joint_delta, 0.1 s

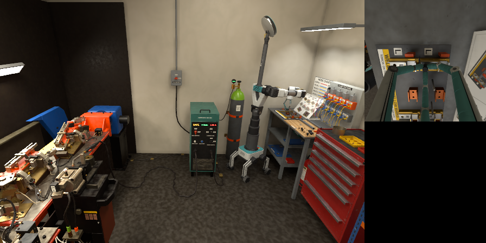R joints 87 20 -89 69 -94 87 -73, 614 -16 903, 0 0 -100, 53 -85 0, 11, tips 0 -12 199, 10 6 199, -11 7 199. Torso joints 363. Base. Camera -2081 -1893 1830, 43 83 -36, 89 -46 0

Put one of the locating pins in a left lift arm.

R493500497499496493500489t500513496i483489493m517490493 B500500500
